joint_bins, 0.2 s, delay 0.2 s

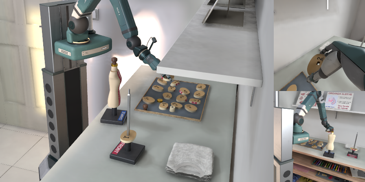R joints -4 31 122 -29 60, 649 75 249, 46 55 -70, 77 -64 0, 60, tips 15 -4 125, 15 98 125, 6 44 69. Torso joints 730. Base. Camera 1542 -1178 861, -60 68 -42, 74 67 3

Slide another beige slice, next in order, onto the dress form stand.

141 127 118 139 128 118 128 128 128 128 128 128 128 128 128 128 128 128 128
